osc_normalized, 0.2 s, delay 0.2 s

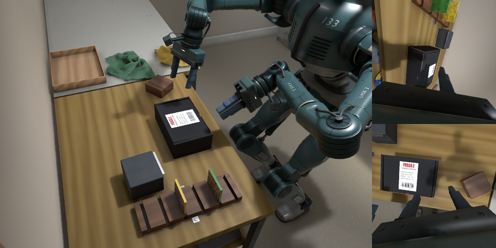R 508 -118 149, 28 10 -96, 32 -95 -1, 70. L 444 67 132, 87 -1 -49, 49 -2 87, 24. Base. Camera 819 633 725, -29 -66 -70, -92 38 3

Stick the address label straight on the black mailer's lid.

[0.003, -0.001, 0.005, 0.003, -0.004, 0.004, -0.28, 0.003, 0.001, 0.000, -0.004, 0.004, 0.010, 0.09, 0.000, 0.000, 0.000]
